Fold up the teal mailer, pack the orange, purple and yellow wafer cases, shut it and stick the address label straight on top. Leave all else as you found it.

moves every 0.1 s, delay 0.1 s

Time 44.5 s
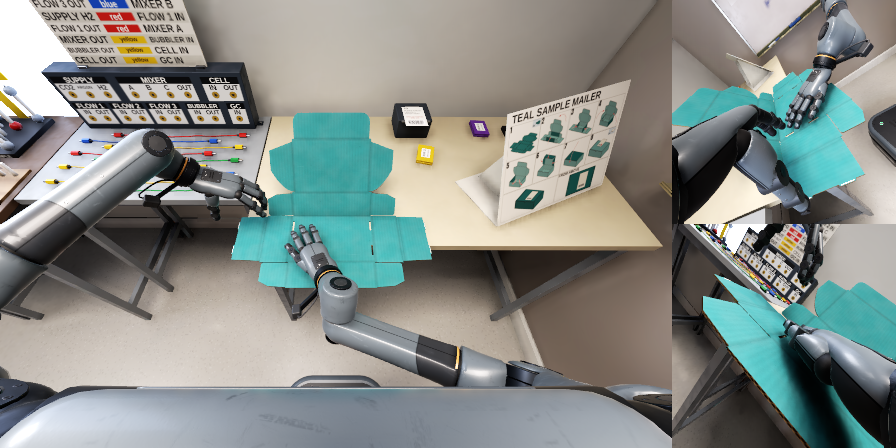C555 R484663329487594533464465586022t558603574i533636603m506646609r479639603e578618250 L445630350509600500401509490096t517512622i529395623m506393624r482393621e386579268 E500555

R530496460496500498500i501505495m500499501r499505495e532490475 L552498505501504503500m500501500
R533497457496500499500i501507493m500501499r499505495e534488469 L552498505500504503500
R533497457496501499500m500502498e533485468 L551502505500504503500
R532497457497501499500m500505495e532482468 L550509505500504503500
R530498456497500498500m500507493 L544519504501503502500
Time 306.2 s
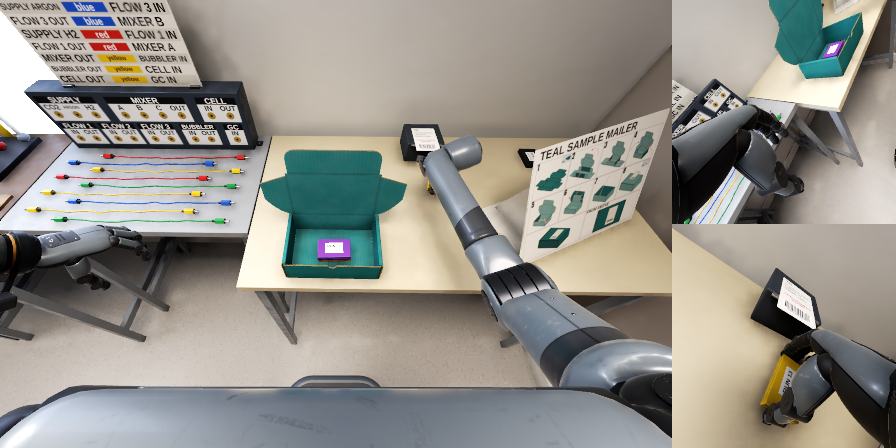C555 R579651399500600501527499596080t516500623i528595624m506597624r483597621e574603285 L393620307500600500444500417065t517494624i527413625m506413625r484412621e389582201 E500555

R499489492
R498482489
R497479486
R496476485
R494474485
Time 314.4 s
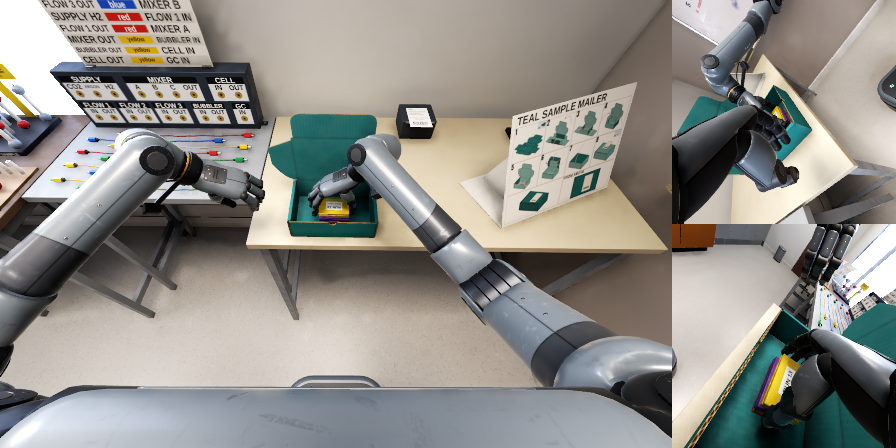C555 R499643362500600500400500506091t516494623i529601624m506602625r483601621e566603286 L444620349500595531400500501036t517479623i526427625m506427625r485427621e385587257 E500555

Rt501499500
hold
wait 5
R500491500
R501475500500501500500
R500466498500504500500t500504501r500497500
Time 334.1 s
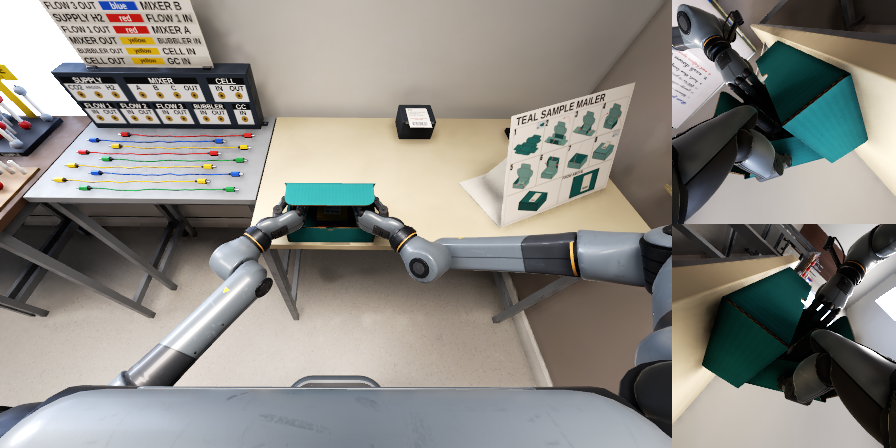C555 R522627360500498600400499500000t516544620i525558624m506557623r487556619e609571285 L471627361499497600400501499000t515459622i524445623m506446623r486438618e410614233 E500555

Lt507477489i499513494m500504498r500497502
Lt502492497i500504498m500501499r500499501
Rt508525486i498481491 Lt500501500i500499500m500499500r500499500
Lt500501500m500498500r500498500
Lt501499499m500499500r500499500
Rt508527485i498479490m500494498r500504502 Lt501498499i500499500m500499500r500499500
Lt501499499i500497500m500497500r500497500
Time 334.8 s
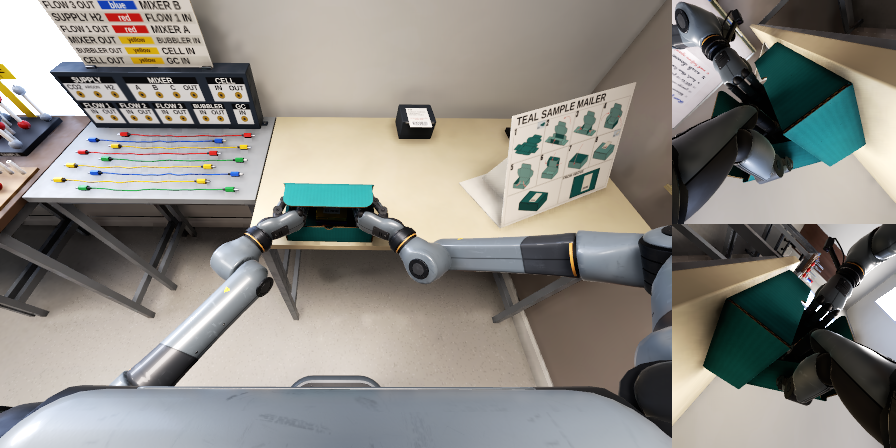C555 R522628359500498600400499500000t517544620i525558624m506557623r487556619e609571284 L472628360499499600400501499004t514464622i524444623m506445622r486437618e410614232 E500555

Li500498500r500499500
L500501498t501500499i500498500m500497500r500499500
L499501486r500501500
Rt509528484 L498500472t501501499i500497500m500496500r500499501
R499504501 L497499465t502503500i500495501m500495501r500498502
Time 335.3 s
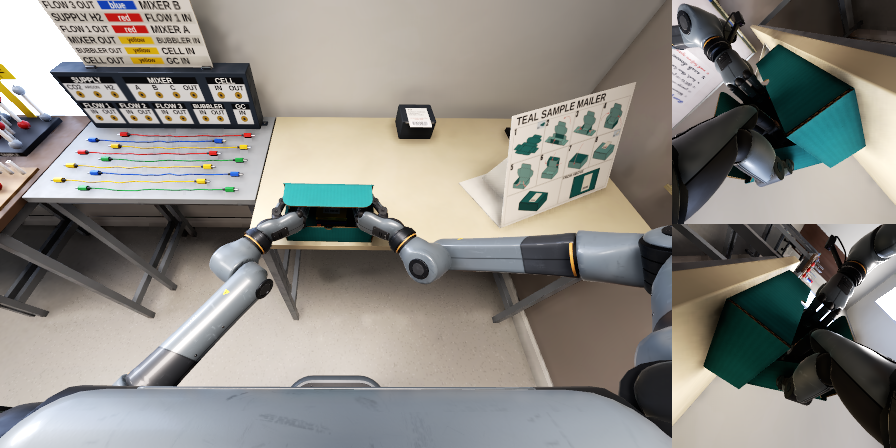C555 R522628359499499600400499499000t517544620i524558624m506557623r486557619e609571284 L471628356499500600400501499010t515467622i525441623m506441622r486436618e410614226 E500555

L495498467t502505501i501494501m500494502r500496502
L484497477t502507501i501494501m500494502r500496502
L472496488t501506501i500495500m500495501
L465495494t500506501i500495500m500495500r500497501
Rr499503502 L465494497t499502500m500497500r500499500
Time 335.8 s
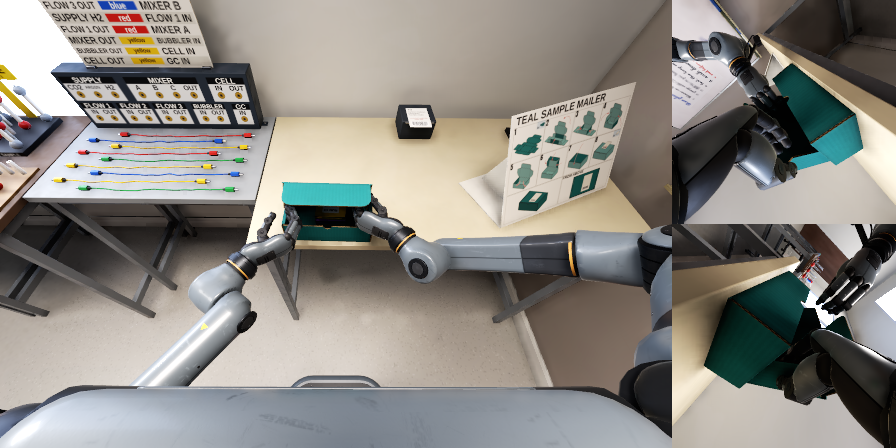C555 R521628360499499600400499499000t517544620i524558624m506557623r486558620e609571284 L465627343499500600400500499025t517474623i525433624m506433624r485431621e403607216 E500555

L478491501497497498500t500505500i501494500m500495500r500496500
L493488503494493496500t500502500i500497500m500497500r500498500
Rt510528483 L500487504492491495500t500506500i501494500m500494500r499494500
L501487504492491495500t500503500i500498500m500497500r500497500
L501487504492492495500t500507500i501494500m500494500r499493500
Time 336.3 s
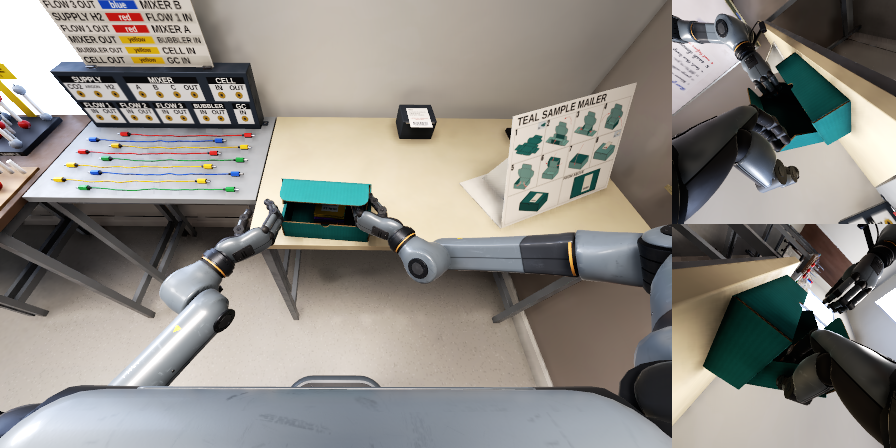C555 R521628360499499600400500499000t517544620i524558624m506558624r486559620e609571284 L455622343491508599401505491037t517479623i526427624m506427624r485427621e404605211 E500555

L500487504492492495500t500503500i500498500m500498500r500498500e544520491
L500487504491492495500t500507500i501493500m500493500r499493500
L500487504491492495500t500502500i500498500m500498500r500498500
L500486504492491495500t500507500i501493500m500493500r499493500
L500487504492491495500t500502500i500498500m500498500r500498500e537510507
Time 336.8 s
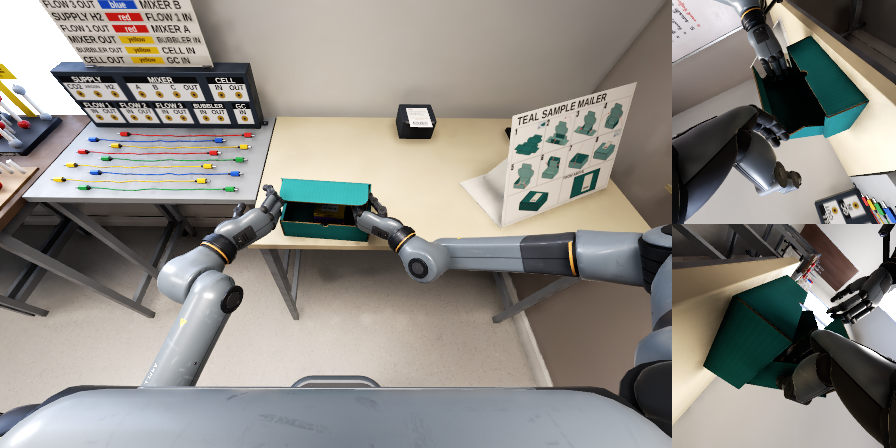C555 R521627360499498600400500499000t517544620i524557624m506558624r486559620e609571284 L455615344478525594404512475052t517487623i527419624m506419624r484419621e426615207 E500555

L500487504492492495500t500507500i501493500m500493500r499493500e526508511
Rt511529483m500492497 L500487504492492495500t500502500i500499500m500499500r500499500e520507514
L500487504492492495500t500507500i501494500m500494500r499494500e516506516
L500487504492492495500t500502500i500499500m500499500r500499500e512506518
L500487504492492494500t500506500i501493500m500493500r499493500e508506521
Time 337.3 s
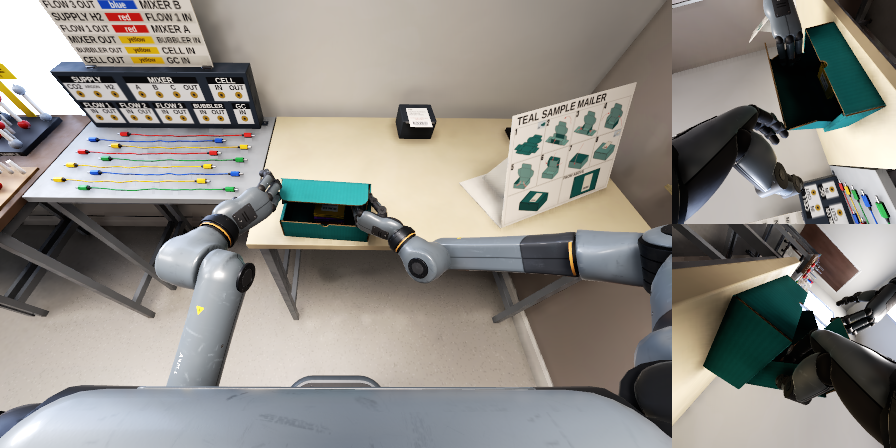C555 R521628360499499600400500499000t518545620i524558624m506558624r486559620e609571284 L455608345467541585410515458063t517493623i527414624m506413624r484413621e441619213 E500555

L500488505492492494500t500501500i500498500m500498500r500498500e504506523
L501488505492492495500t500507500i501493500m500493500r499493500e501505526
L502488505491492495500t500502500i500499500m500498500r500499500e499504528
Ri498479490r499502502 L503489505491492495500t500507500i501494500m500494500r499494500e498503530
L505491505491491495500t500507500i501493500m500493500r499493500e497502532
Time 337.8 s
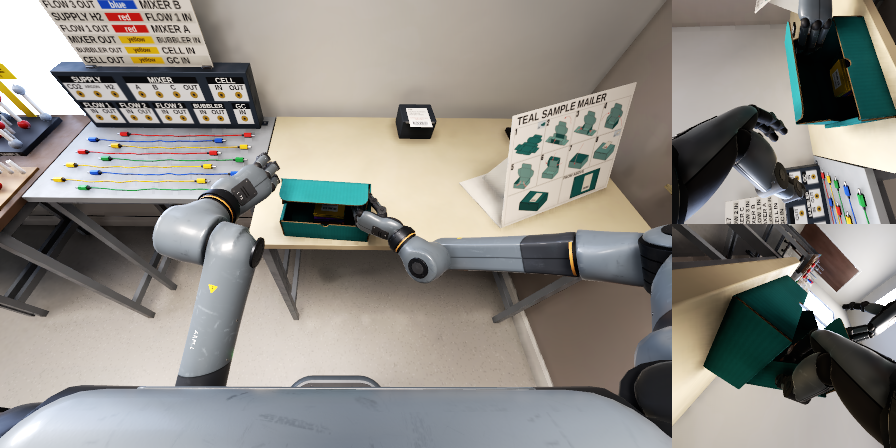C555 R521628360499499600400500499000t519545620i524558624m506558624r486559620e609571284 L455602347460557572420516443078t517500623i528406625m506406625r483406621e443622226 E500555

L510493506490490494500m500493500e497501536
L514495507489489493500e497499541
L518497508488488492500e497496544
L519497507487488492500e498493545
L519497507487488492500e499491544
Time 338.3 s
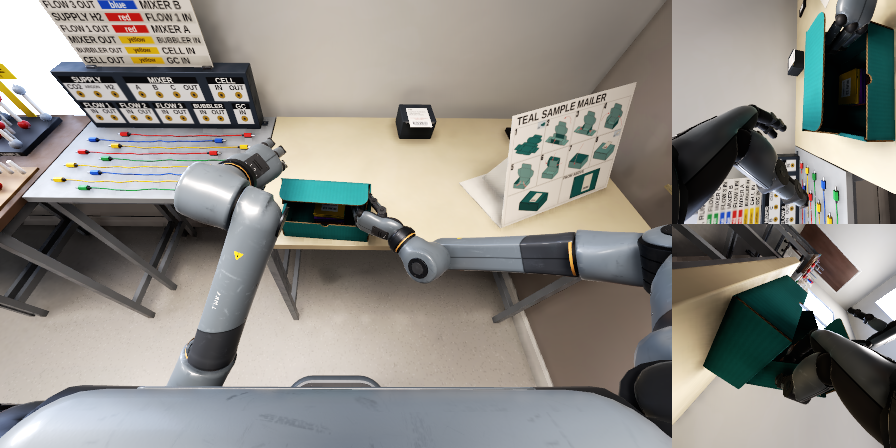C555 R521628360499498600400500499000t519545620i524558624m506558624r486559621e609571284 L460599349456574551435513425092t516507623i529399625m506399625r483399621e441622247 E500555

L519498507488489492500e500489542
L520499508488489493500e501487539
L519499508488488493500e503485538
L519498507488488492500e504483535
L519498507488489492500e504483532
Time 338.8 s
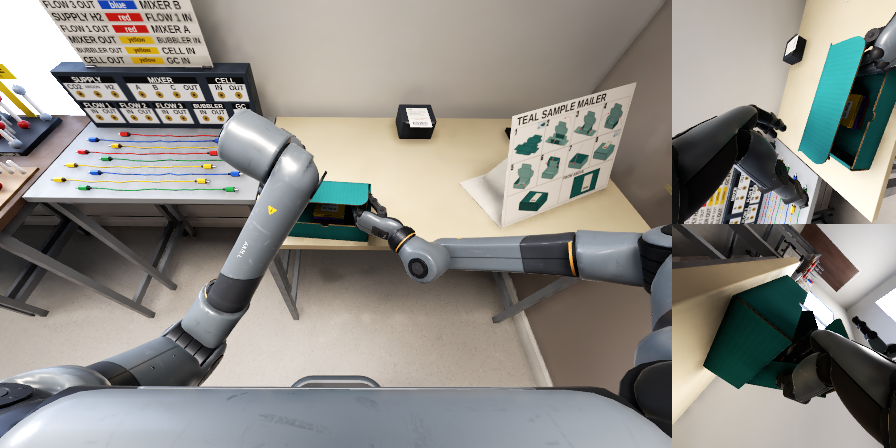C555 R521627360499498600400500499000t519545620i524558624m506558624r486559621e609571284 L472598352460590519457500410092t516507623i529399625m506399625r483399621e442614273 E500555

L519499508488489492500e505482530
L519500508487488492500e505482527
L523501507488488492500e492476530
L526504507488488492500e474467535
L527508506488488492500e479468532
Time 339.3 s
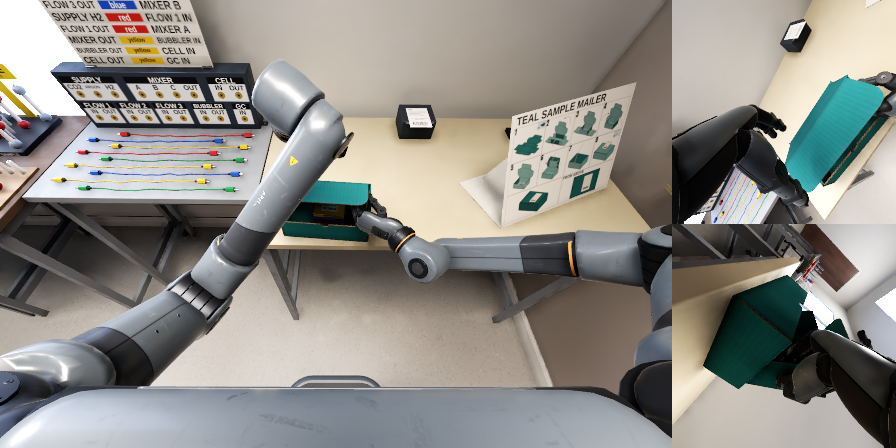C555 R521628360499498600400500499000t519545620i524558624m506558624r486559621e609571284 L484598354473596490477483404092t516507623i529399625m506399625r483399621e438601290 E500555

L529510506488488492500e499477522
L533510506488488491500e514485515
Rt508529482i498478489m500492496r499503502 L535511506488488491500e517487512
L531515505489490492500e512488510
L524519504491491494500e505490507
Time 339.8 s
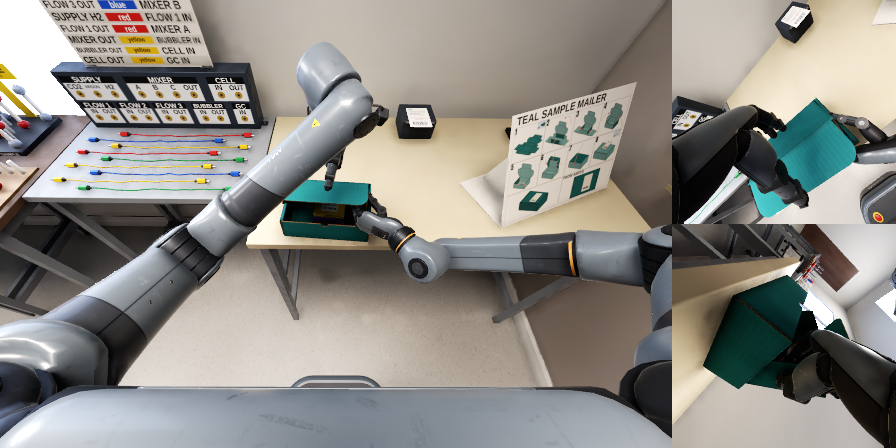C555 R521627360499498600400500499000t519545620i524558624m506558624r486559621e609571284 L501603356492593464495463407092t516507623i529399625m506399625r483399621e443591299 E500555

L514524502495494496500e500499501
L505525501
L500517501
hold
hold
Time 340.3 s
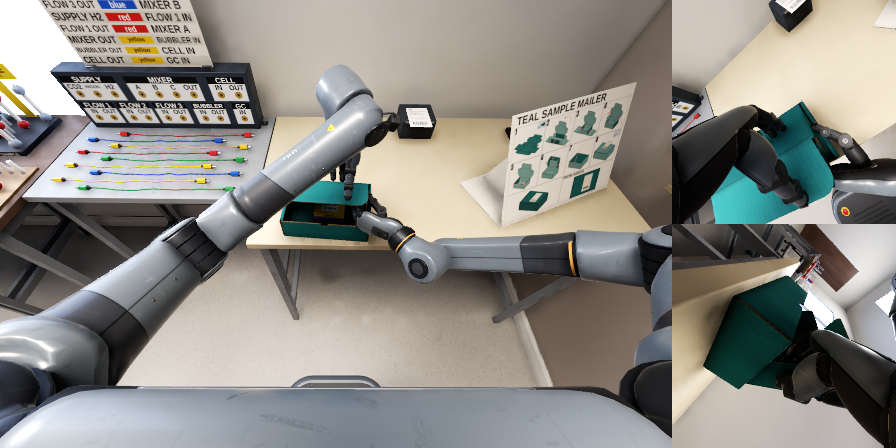C555 R521628360499498600400500499000t519545620i524558624m506558624r486559621e609571284 L506612357499591458500458409093t516507623i529399625m506398624r483399621e443591299 E500555

hold
R500501501500500500500 Lm500502501
hold
hold
hold
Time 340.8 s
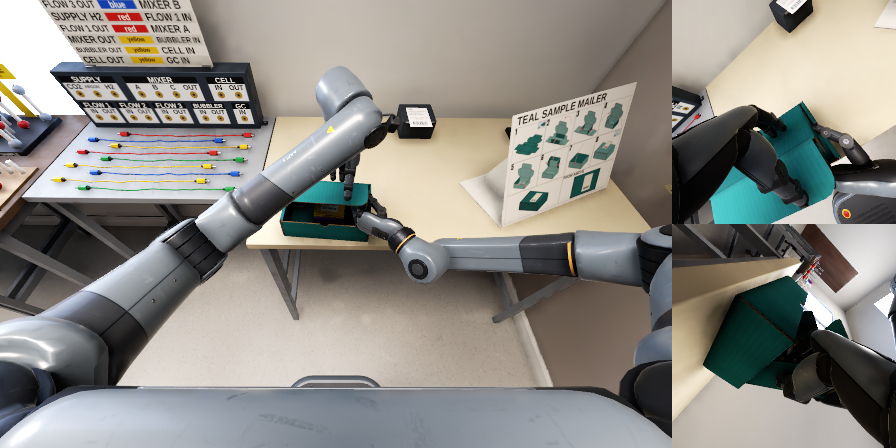C555 R521628359499497600400500499000t519545620i524558624m506558624r486559621e609571284 L506612357499591458500458409092t516507623i529399625m506398624r483399621e442592299 E500555

R500500500500500500500
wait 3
Rt508526485i498480491m500493497r499502502
Rt507519490i499484493m500495498r500501501
Rt504511495i499490496m500497499 Lm500502500
Rt501504499i500497499m500499500r500501500
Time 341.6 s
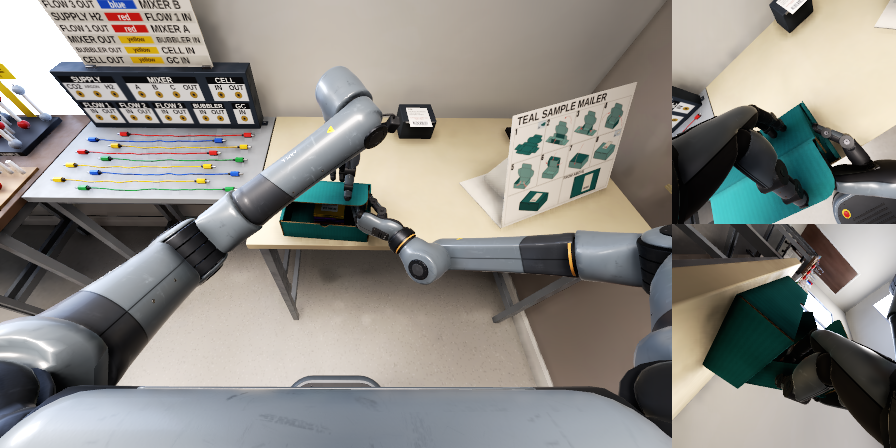C555 R521627359498496600400501498000t519544621i524558624m506558624r486559622e609571284 L506612357499591458500458409092t516507623i529399625m506398625r483399621e442592299 E500555

Rt500500499i500501500m500501500
Rt500500499r500502500 Lm500502501
Rt500499500i500502500m500502500r500503500
Rt501499500i500503500m500503500r500504500
R499500497499500500500t501498500i500504500m500504500r500505500
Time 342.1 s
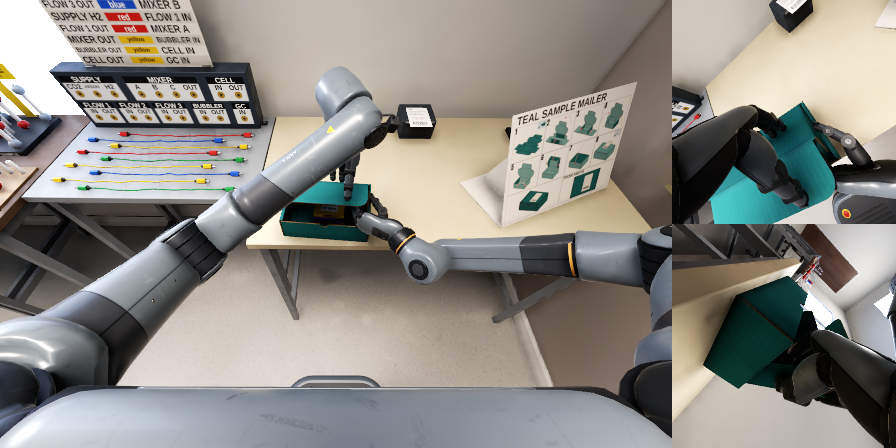C555 R521628359499497600400500499002t518541621i525560624m506560624r486560621e609571284 L506612357499591458500458409092t516507623i529399625m506399625r483399621e442592298 E500555

R499501482496501501500i500502500m500502500r500506500
R500503467t500496500i500502500m500502500
R502501461t499492501i500503500m500503500
R508498464t498491502
R522495475t499489502i500505500m500505500r500503500
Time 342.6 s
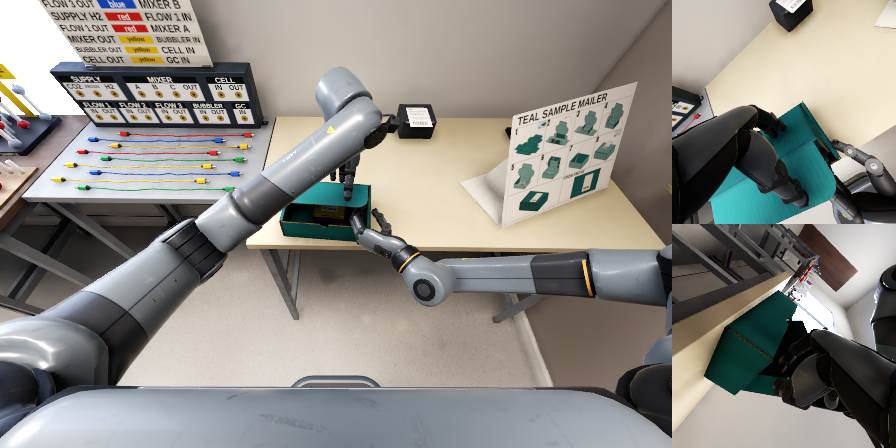C555 R522628345499501600400499499013t518535622i525564624m506565624r486566621e613572279 L506613356499591458500458409092t516507623i529399625m506399625r483399621e442592298 E500555

R534494487499500501500e517475484
R533493495496502503500t499492501i501506500m500506500r500505500 Lm500501500
R526492499492505504500t499496500i500503500m500503500r500502500
R516493502489506506500t500493500i501506500m500506500r500505500
R510494505486507508500t500497500i500502500m500502500r500502500
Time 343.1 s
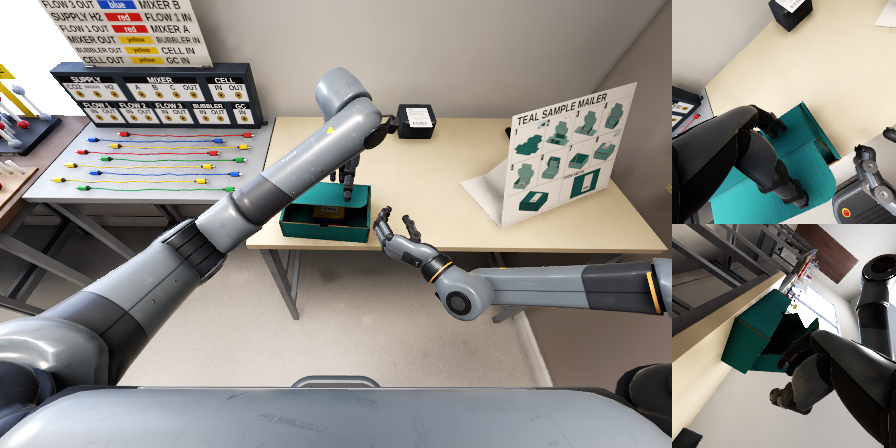C555 R537625340505512599400494506033t517522623i526572624m506572624r485571621e621560269 L506613356499591458500458409092t516507623i529399625m506399625r483399621e442592298 E500555

R507495506485508509500t500494500i501506500m500506500r499506500
R506495506485508508500t500497500i500503500m500503500r500503500
R506494506486508508500t500494500i501506500m500506500r499506500
R506494506486508508500t500497500i500502500m500502500r500503500
R506495506485508509500t500494500i500505500m500505500r499506500
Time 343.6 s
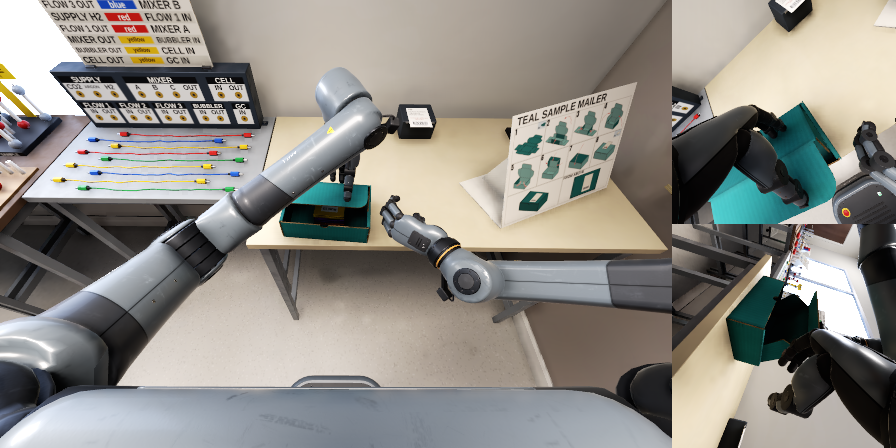C555 R541623343515540590404482524047t517515623i526579624m506579624r485579621e623555266 L506613356499591458500458409092t516507623i529399625m506399625r483399621e442592298 E500555

R506495506485508509500t500497500i500502500m500502500r500502500
R507495506485508508500t500494500i501506500m500506500r500505500
R506494506485507508500t500498500i500502500m500502500r500502500
R507494507486507508500t500494500i501506500m500506500r499506500e500486500 Lm500501500e500500501
R506495507486508509500t500498500i500502500m500502500r500502500 Lm500501500
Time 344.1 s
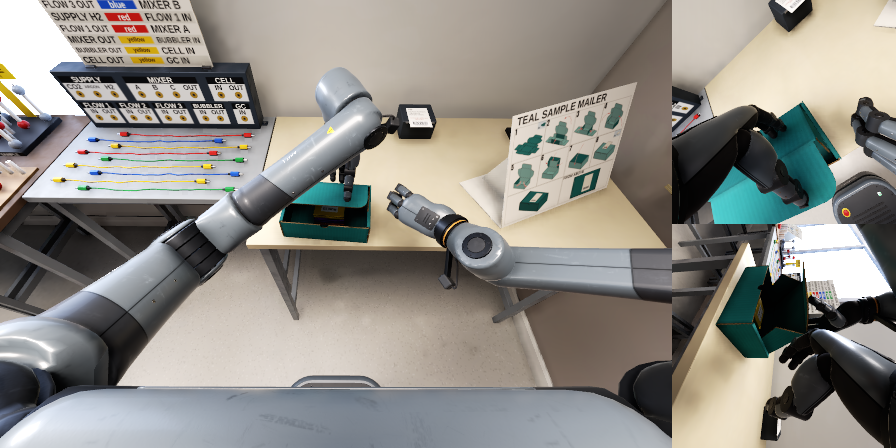C555 R545621346518566573413477543058t517510623i527584625m506584624r484584621e624548264 L506613356499591458500458409092t516507623i529399625m506399625r483399621e442592298 E500555

R506496509485507509500t500494500i501506500m500506500r499506500 Lm500501500
R503498511485506509500t500498500i500502500m500502500r500502500 Lm500500501
R500501516487504510500t500493500i501507500m500507500r499507500 Lm500500501
R496504520488501511500t500498500i500502500m500502500r500502500 Lm500501500
R492507524490498512500t500493500i501506500m500507500r499507500 Lm500500499
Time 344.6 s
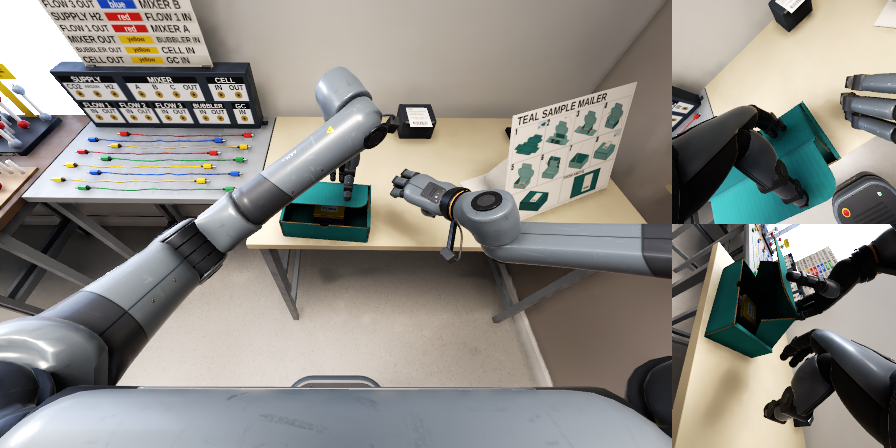C555 R546621352511584553421475556071t517503624i528591625m506591624r483591621e623545266 L506613356499591458500458409092t516507623i529399625m506398625r483399621e442592299 E500555

R489510527492496513500t500497500i500502500m500502500r500502500 L500501500
R487512529493495513500t500492500i501507500m500507500r499507500
R486513529493495513500t500497500i500502500m500502500r500502500
R485513529494494514500t500493500i501507500m500507500r499507500 Lm500501501
R484513530494494514500t500497500i500503500m500503500r500503500
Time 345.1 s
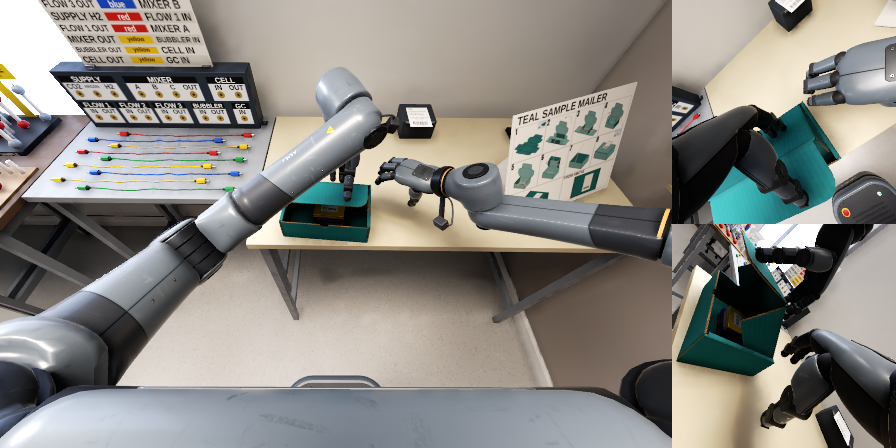C555 R537628368483591538423464553086t516495624i528598625m506598625r483598621e618561276 L506613356499591458500458409092t516507623i529399625m506398624r483399621e442592298 E500555

R484514529494495513500t501493499i500505500m500508500r499508500
R482514527494495512500t501498500m500503500r500503500
R478517522493496507500t500496499i501505499m500506500r500505499
R475519515494498501500t500497499
R474521506495499497500
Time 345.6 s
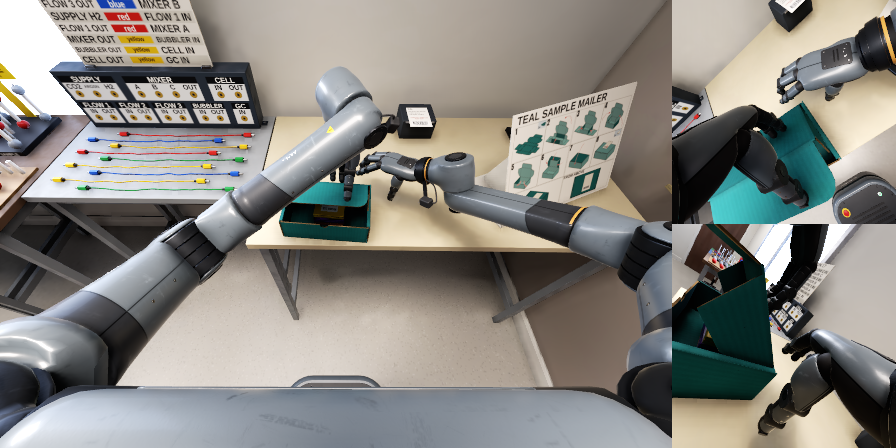C555 R527636380465591524426458552096t517489623i529605624m506605625r482605621e607573285 L506613356499591458500458409092t516507623i529399625m506399625r483399621e442592298 E500555

R477520499496500495500r500501500
R487516494497501496500
R496511492499500498500
R500505495
R500501498
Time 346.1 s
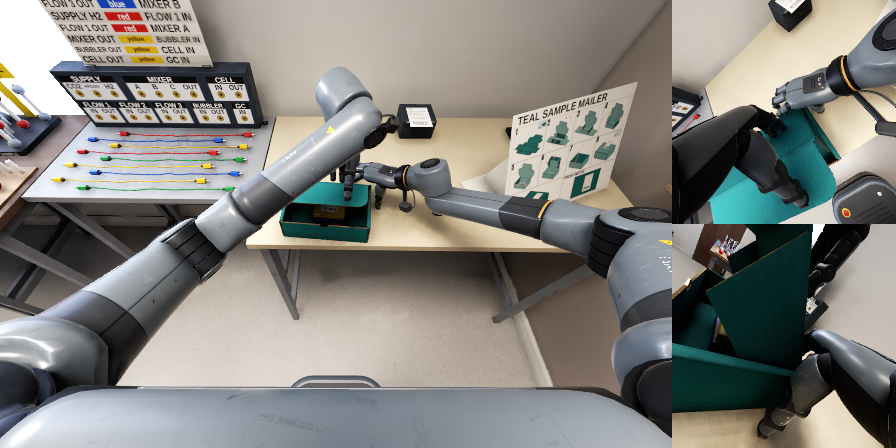C555 R520645378470594519423465554096t517487622i529605624m506607625r482607621e599575292 L506613356499591458499458409092t516507623i529399625m506399625r483399621e442592298 E500555

hold
hold
L497502499507502499500t500498500i500501500r500501500
R500499499i500502499 L495504499514504499500i500502500m500503500r500502500
L493504498517505499500t500493502i500504501m500501500
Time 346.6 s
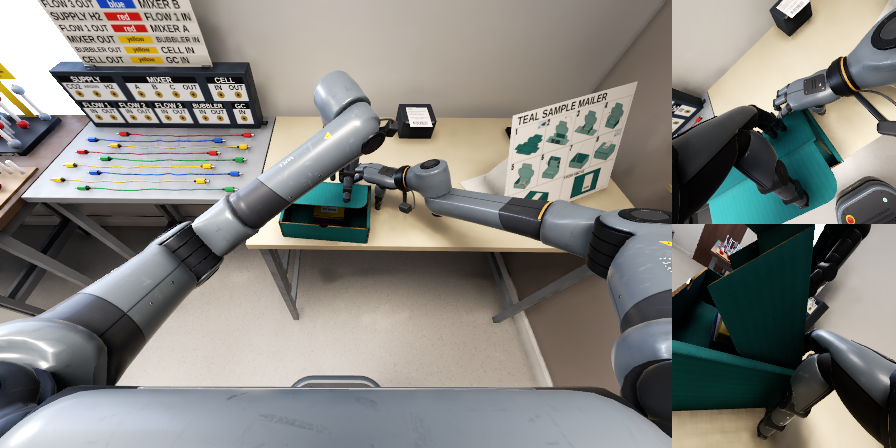C555 R520645378470594519423465554096t517487622i529605624m506607625r482607621e599575291 L505614356499594467496467406091t517507623i528400625m506400625r483400621e438594296 E500555

L493504498517505499500t500490502i500505501m500502500r501506500
R500499499i500503499 L496506499518503498500t500492502i500503501
Ri500504499 L498508501518502498500i500502500
R500499499 L499509501517501498500
R500499499501501500500i500503499 L499510500517500498500t499496500
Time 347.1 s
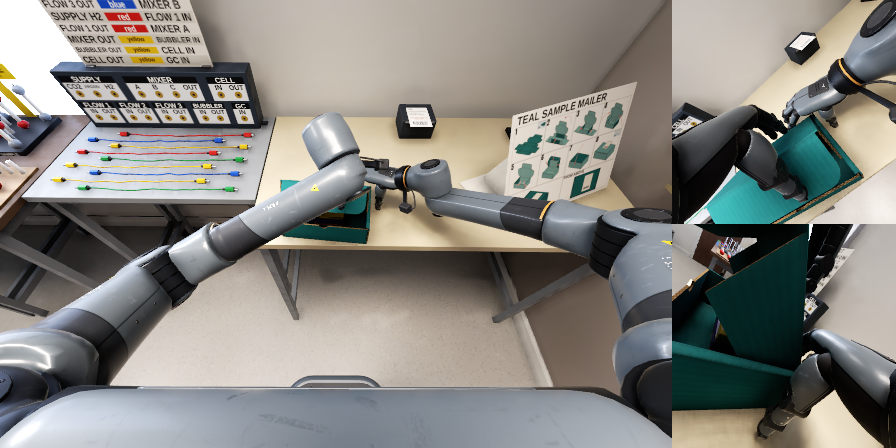C555 R520644378470594519423465554096t517487622i529606623m506607625r482607621e600574291 L504617357500600499491499400083t518503625i528405625m506402625r483406621e428600289 E500555

L499511498516500498500
R499499499 L499511498515500499500
R499499499 L499510499512500499500
Ri500499500 L500508501508500499500
R500500500 L500507502505500499500
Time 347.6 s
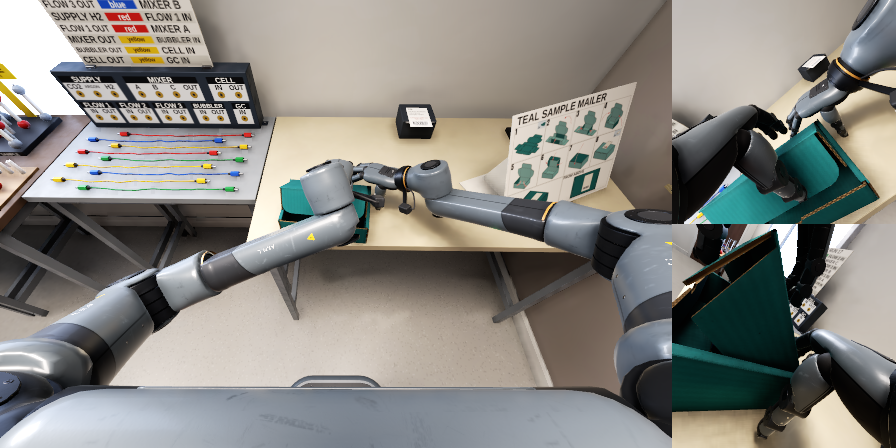C555 R520644378471593520424464554096t517487622i529608623m506607625r482607621e601574291 L504621357502598522491522403083t516502624i528405625m506402625r483406621e423604282 E500555

R500500499 L500507502504500500500
R500499499i500499501 L499511500505500500500t500495501i500501500m500501500r500501500
L499516498506499499500
R500499499 L499519495m500501500r500501500e493504490
Ri500498501 L499519493502500500500
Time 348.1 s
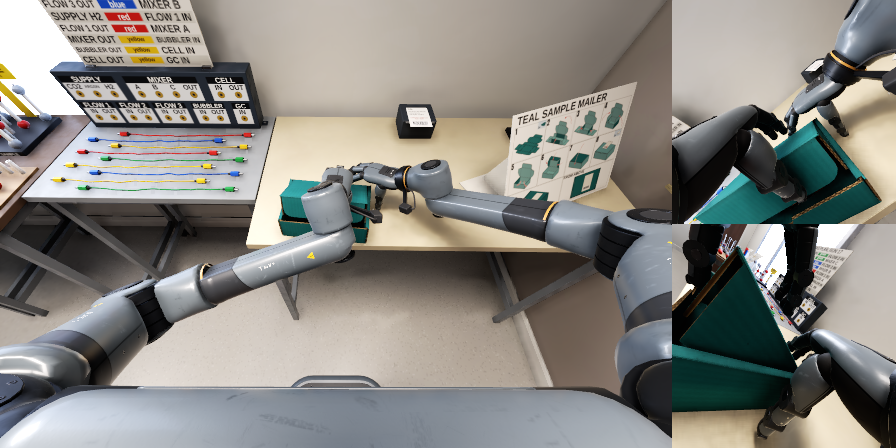C555 R520643377471593520424464554096t517487622i529608623m506607625r482607621e601574291 L504626357503596529491529405082t516502624i528406625m506402625r483407621e421605279 E500555

R500500499i500497501 L499512496t501495500r500501500
L499505498501500500500i500501500
Lm500501500
Ri500498501 Li500504501m500502500
Ri500498501 L500502501499500500500t500495501i500505501
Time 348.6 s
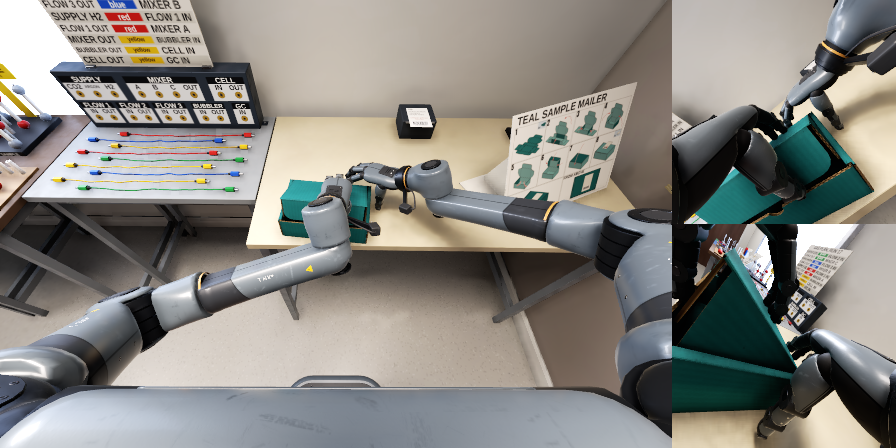C555 R520643377471593520424464554096t517487622i529607623m506607625r482607621e601574291 L503630355503595530491531405080t516500624i528405625m506403625r483407621e420606276 E500555

L499501499495500500500
Ri500497501 L498501496491500501500
Ri500497501 L497502495489500502500
L496503494489499502500
L494505494489499501500m500502500
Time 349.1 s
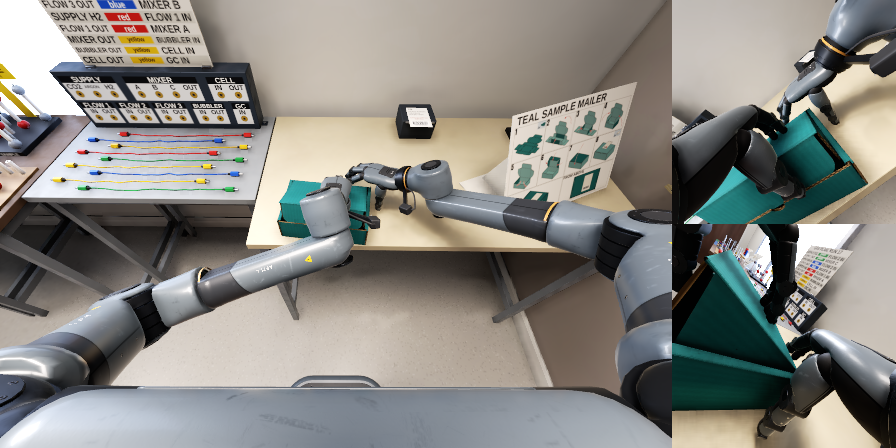C555 R520644377471593520424464554096t517487622i529604624m506607625r482607621e601574290 L502629352501598518491518402078t516498625i528405625m506403625r483407621e421606278 E500555

R501497501501500500500i500501500 L492507495490500501500t500498500m500503500
R509486504502500502500i500502499 L491508496493500501500t501497500i500503500m500502500
R518475506503501504500t500503501i500499500m500497500r500497500 L492510497t501496500i500503500
R522475499504505505500t500505501i500496501m500498500 L493512497497499500500t501495500i500503500m500503500r500501500
R522481489505508505500t500502501i500500501 L493512497t500494500i500504500m500504501
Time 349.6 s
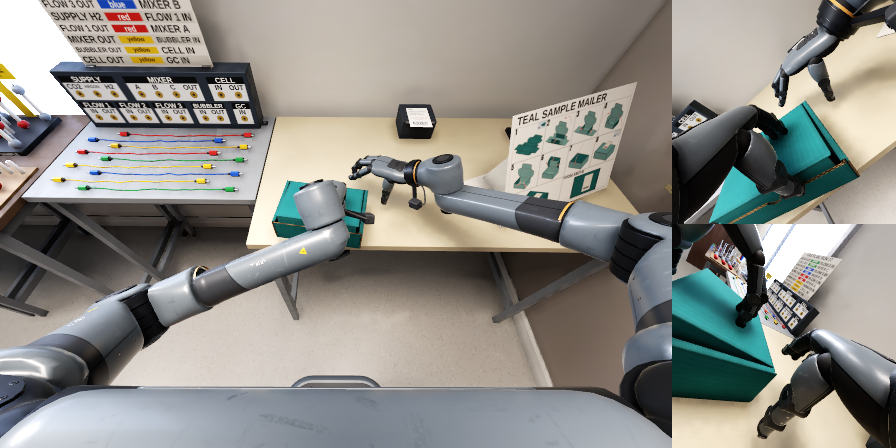C555 R526635378467591525427458555096t517489623i528600625m506605625r482604621e607573286 L499633350501600509490509401075t517496625i528407625m506402624r483408621e419606277 E500555

R521485482505510505500t500503501i500500499m500497500r500497500 L494509498t500493500i500505500m500505501
R520486480505510505500t500504501r500497500 L496505500m500505501r500501500
R520488480505511505500t500505501i500498500m500495500r500495500 L497501501t499499500i500501500m500504500
R521488480505511505500t500506500i500496500m500495500r501494500 L498496501
R521488480506511504500m500495500 L499491501t499498500i500501500m500504500
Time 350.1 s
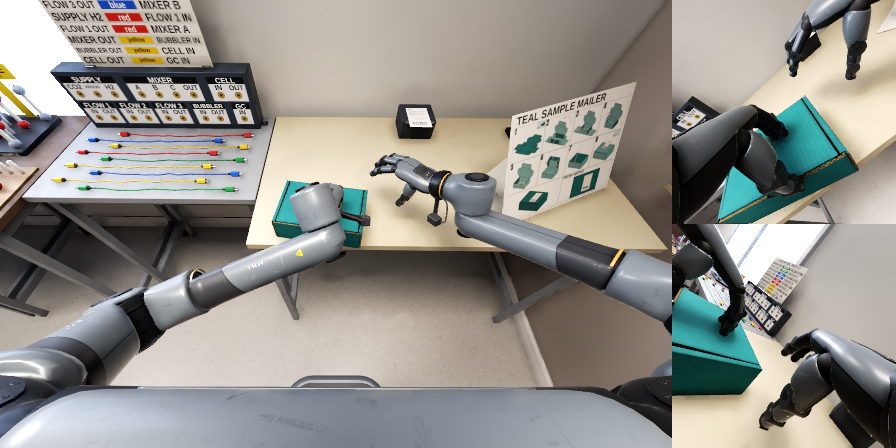C555 R538627368465585540443447563087t517496624i528598625m506600625r483598621e617580263 L498633349501600507491507401068t517493624i527411625m506406624r483409621e418606276 E500555

R521488481506511504500t500504500i500496500m500495500r501494500 L498488502500501500500i500502500m500503500
R520489485506511505500t500504500i500496500m500495500 L492489505500508501500t500505499i500498499
R516493491505509504500t500501500i500499500m500499500 L489493507500511501500e482488504
R508498497t500510501i500496501m500498500 L492497505i500497500e488492503
Rt500501500i500501500m500499500 L497500503499502500500e497498500
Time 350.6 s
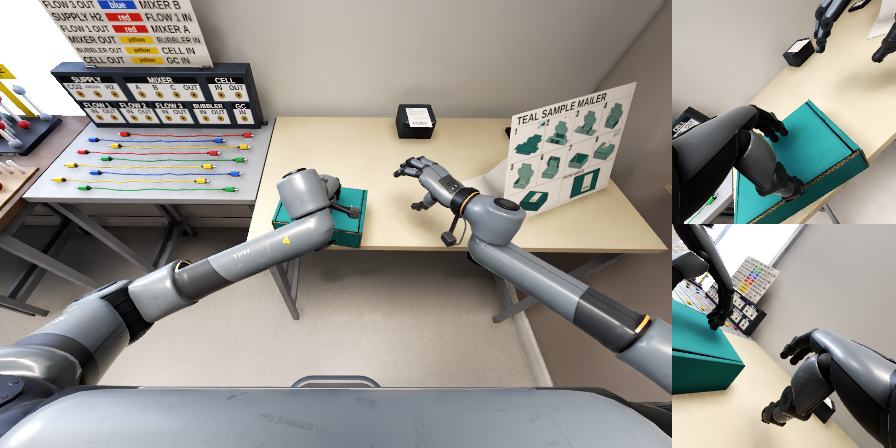C555 R547622362467578553457438566076t517502624i528593625m506595625r483593621e617590245 L495628352501600507481507402072t517497624i528409624m506409624r483409621e414602278 E500555

Rt500508500i500496500m500497500 Le500500499
Rt500513500i499492500m500495500 L501500500500500500500
Rt500497500i500500499m500499500
hold
hold
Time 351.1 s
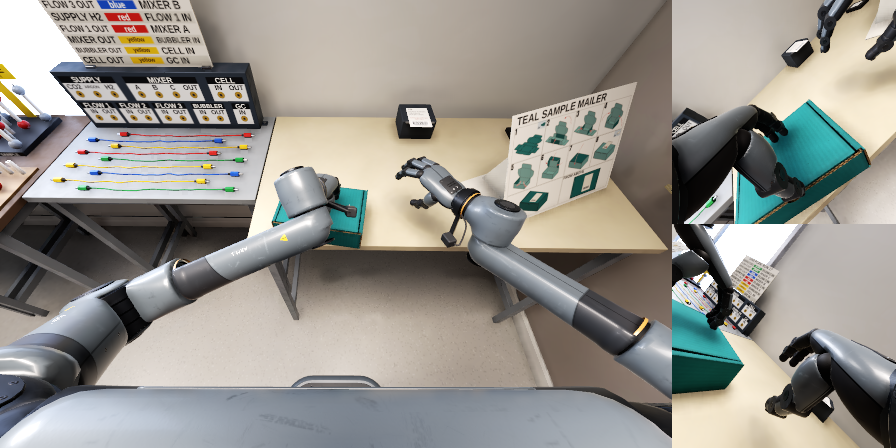C555 R547622362467578553457438566069t517505624i528590625m506592625r483593621e617590245 L495629352501600507480507402072t517498623i528409625m506409624r483409621e414603278 E500555

R502499500500501500500i500502500 L498499501500501500500
R505498500501502501500t500500499i500498500m500497500r500497500 L496497503500504500500t500497500i500502500m500503500r500502500
R511498502504506502500t500501500i500496501m500499500 L489495507500509500500t500496500i500501500m500501500r500503500
R516498505506509503500t500511501i499491501m500496500r500495500 L483493510499515500500t500488500i500506500m500503500r500505500
R517499511506511502500t500503500i500496500m500496500 L481492512499518500500t500497500i500504500m500504500
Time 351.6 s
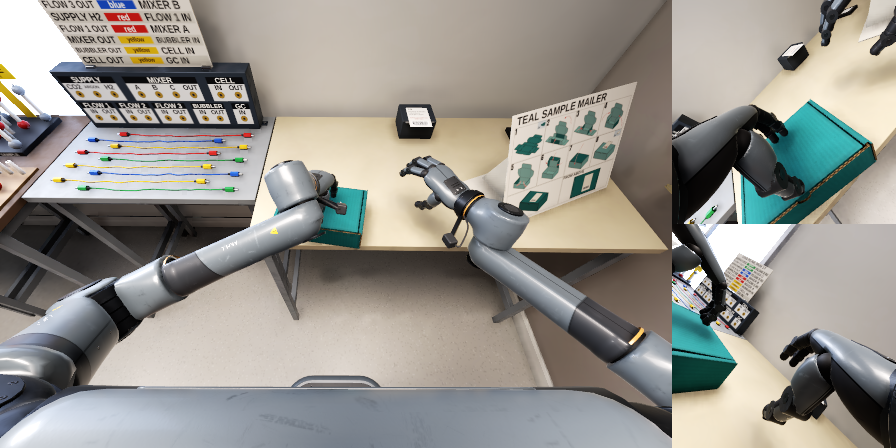C555 R551621363470575559464433566067t517505624i527587625m506590625r484589621e612596240 L490627354501600506467506406066t517493624i527411625m506411624r484412621e408599278 E500555

R517502517507511502500t500504500m500498500r500495500 L481491513500518500500t500493500i500504500m500503500r500505500
R518505523507511502500t500514499i500493500m500495500r500496500 L481492513500518500500t501483499i499509500m500507500
R518506526507511502500t500501499i500496500r500496500 L481493512499518500500t500497500i500504500m500504500r500504500
R516505527508512502500t500501499i500496500m500495500r500496500 L481492513499517500500t500501500i500501500m500501500r500503500
R516506526508512502500t499500500i500497500m500495500r500495500 L481492513500517500500t500498500i500503500m500503500r500505500
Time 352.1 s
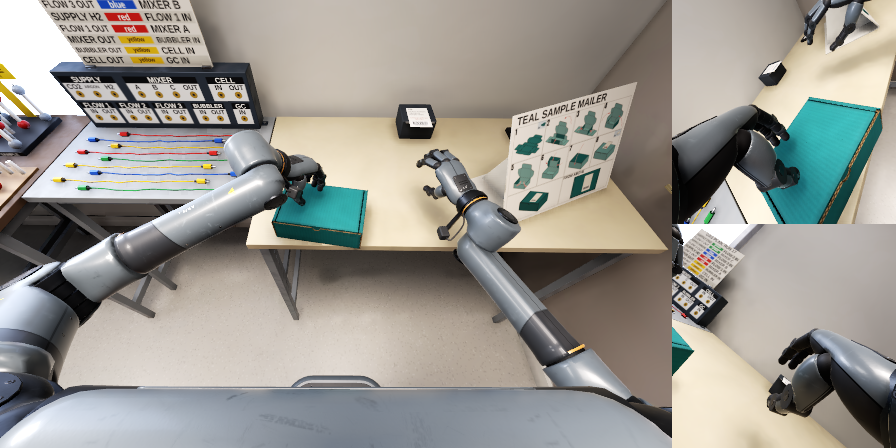C555 R560623374479566572479425563052t517514624i527580625m506584625r484584621e598610239 L481623360502600504440505420047t517482623i527419625m506417624r484417621e400591279 E500555

R516505527507511502500t500504500m500495500r500495500 L481492512500518500500t500501500i500502500m500502500r500502500
R516505527507511502500i500495500m500495500r500495500 L481493513499518500500t500498500m500501500r500505500
R516506527508511501500t500504500m500495500r500495500 L482493513499518500500t501487498i499508499m500505499
R516508528507511501500t500504500i500495500m500495500r500495500 L481492513500518500500t500497500i500505500m500505500r500505500
R513511531506510501500t500504500m500495500r500496500 L481492512500517500500i500504500r500504500
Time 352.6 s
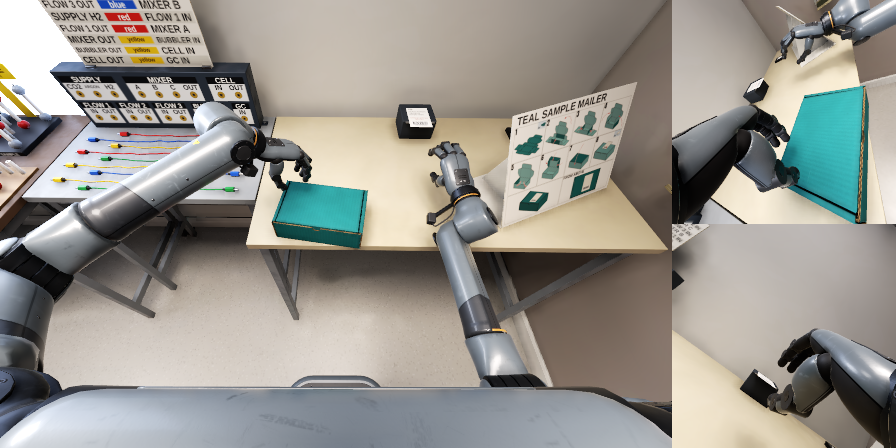C555 R571626391494554584495416553041t517518624i526575625m506576625r485575621e564621251 L470618368504600503415505447034t518475623i526426624m506422624r485424621e395579283 E500555

R509516533504507501500t500504500i500496500m500495500r500496500 L481492512499517501500t499502501i500503500m500504501r500505500
R504523538502504501500t500504500e482484546 L481492513499518501500m500505500
R502526539t500508499i500494499m500498499e494480548 L484493512499517500500i500503500m500505500
R501517525t500501500i500499500m500499500e499485531 L491495508500511500500t500495499i500503500m500501500
R501505508i500501500 Lt500499500i500501500m500501500
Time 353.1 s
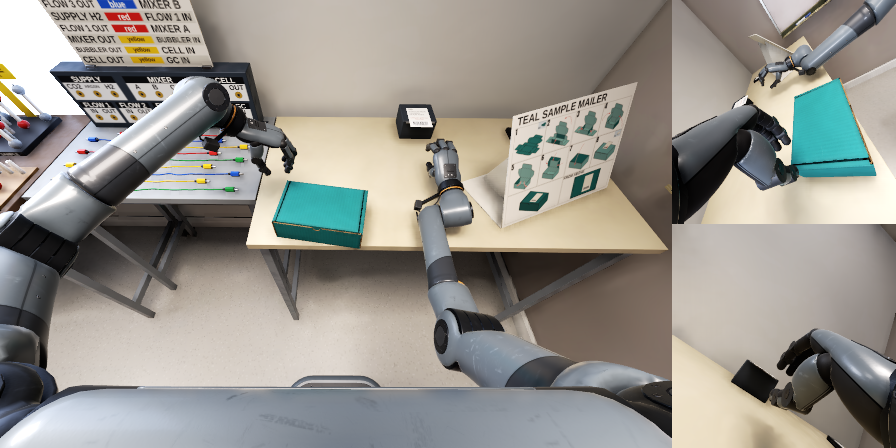C555 R573637408499550587500413550028t517525623i525568624m506571624r485571621e554613273 L462614373504600501404504474031t517476624i526430625m506428625r485429621e399574289 E500555

Rt500498500 L499499498t500501500m500501500
Li500499500
hold
hold
R501501502 L500502501
